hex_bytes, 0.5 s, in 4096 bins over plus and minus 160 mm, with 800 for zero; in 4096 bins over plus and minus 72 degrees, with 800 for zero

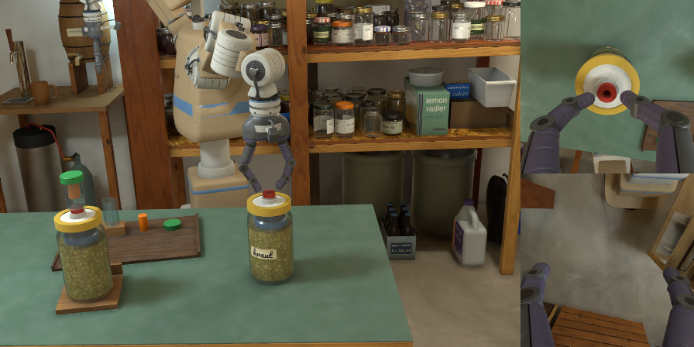R -557 370 2091, 0 100 0, 20 0 -98, 126, tips 0 -74 146, 0 74 147. L -6 461 1173, 0 100 0, -98 0 -21, 29, tips 0 23 146, 0 -22 147. Base. Camera 668, -2 35 94, 100 5 0

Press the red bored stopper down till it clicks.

800800800800800800000800800800800800800800800800800800800EEE80076F800800880801800800800
